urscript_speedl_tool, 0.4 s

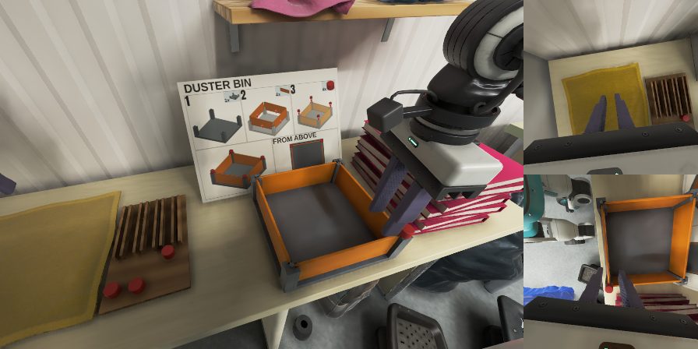R 207 293 218, 0 100 0, -5 0 100, 37. L -480 273 268, -7 97 24, 96 0 28, 20. Base. Head -15 42. Camera 438, 0 67 74, 100 0 0

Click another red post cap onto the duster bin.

speedl(in_tool([0.211, -0.018, -0.001, 0.00, 0.01, -0.11]), a=5) # right
rq_move(182) # right
speedl(in_tool([0.000, 0.000, 0.000, 0.00, 0.00, 0.00]), a=5) # left
rq_move(215) # left
set_base([0.000, 0.000, 0.000])
set_head([0.00, 0.00])
